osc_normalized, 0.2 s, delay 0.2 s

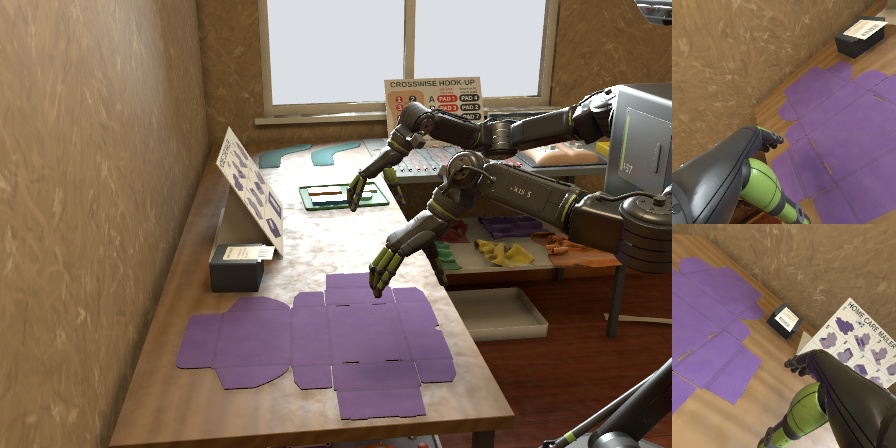R 575 -302 930, -5 0 -100, 100 -2 -5, 96, tips 15 -12 123, 21 106 124, 4 106 125, -13 107 122, -28 104 102. L 586 150 940, -5 1 -100, -100 2 5, 96, tips 15 12 123, 21 -106 124, 4 -106 125, -13 -107 122, -28 -104 102. Base. Camera 802 1171 1447, -8 -93 -36, -100 9 -2

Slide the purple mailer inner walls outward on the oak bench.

[0.168, 0.120, -0.211, -0.011, 0.014, 0.002, -1.00, 0.000, 0.000, 0.000, 0.000, 0.000, 0.000, 0.000, 0.000, 0.000, 0.000, 0.000, 0.000, 0.000, 0.000, 0.000, 0.169, 0.145, -0.239, 0.003, 0.012, -0.011, -1.00, 0.000, 0.000, 0.000, 0.000, 0.000, 0.000, 0.000, 0.000, 0.000, 0.000, 0.000, 0.000, 0.000, 0.000, 0.000, 0.000, 0.000, 0.000]
